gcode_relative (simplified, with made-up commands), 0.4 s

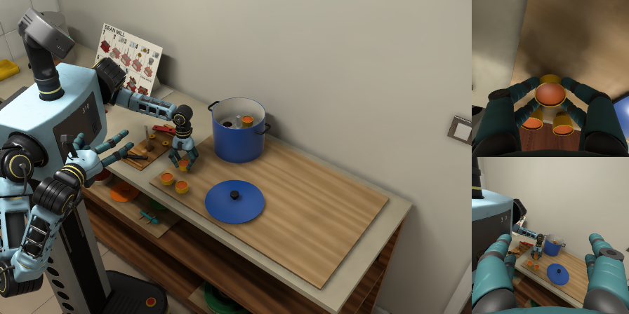R 296 -119 591, -7 99 -10, 96 10 27, 112, tips 19 -66 131, 19 66 131, -19 66 131, -19 -66 131. L 232 397 57, 2 -14 -99, 100 9 0, 31, tips 19 23 130, 19 -23 131, -19 -23 130, -19 23 131. Base. Camera 934 -869 1363, -26 70 -66, 94 35 0

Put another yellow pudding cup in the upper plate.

T1 G91 G1 X-0.1 Y0.0 Z0.0
T2 G91 G1 X25.9 Y26.0 Z67.4 A0.4 B0.5 C8.8 S15.7
